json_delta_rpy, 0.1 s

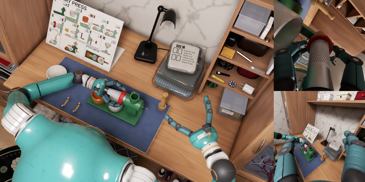R 311 -285 515, 66 75 -7, 74 -64 20, 126, tips 0 -75 146, 12 74 147, -12 74 147. L 459 34 134, 0 -100 0, 54 0 84, 68, tips 0 44 146, 12 -41 146, -12 -40 147. Base. Camera -273 -296 1442, 51 18 -84, 44 -89 8

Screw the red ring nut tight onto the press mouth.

{"left": {"position": {"x": 0.4, "y": 0.8, "z": 0.3}, "rotation": {"roll": -0.1, "pitch": -8.4, "yaw": 0.0}, "grip": 0.51, "index": {"index_x": 0.0, "index_y": -3.2, "index_z": 0.0}, "middle": {"middle_x": 0.0, "middle_y": -3.0, "middle_z": 0.0}}}
